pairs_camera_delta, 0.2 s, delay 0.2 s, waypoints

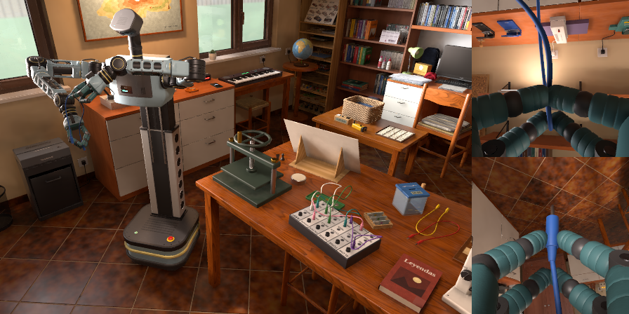R -690 -58 1540, 40 91 -8, 85 -34 40, 5, tips 19 -9 131, 19 12 131, -19 5 130, -19 -5 130. L -636 -226 1356, -75 64 -16, 51 41 -76, 0, tips 19 4 109, 19 -7 109, -19 -6 129, -19 7 129. Base. Camera 1730, 0 -88 -47

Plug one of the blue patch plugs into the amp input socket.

R: position x=+0 y=+0 z=+0 rotation rx=-0.7 ry=-0.1 rz=+0.4 grip=-5 thumb thumb_x=+0 thumb_y=+15 thumb_z=-7 index index_x=+0 index_y=-25 index_z=-14 middle middle_x=+0 middle_y=-20 middle_z=-12 ring ring_x=+0 ring_y=+20 ring_z=-12 | L: position x=+0 y=-1 z=+1 thumb thumb_x=+0 thumb_y=-14 thumb_z=-12 index index_x=+0 index_y=+21 index_z=-22 middle middle_x=+0 middle_y=+3 middle_z=-1 ring ring_x=+0 ring_y=-4 ring_z=-1 | base forward=+6 left=-2 turn_left=+0.7
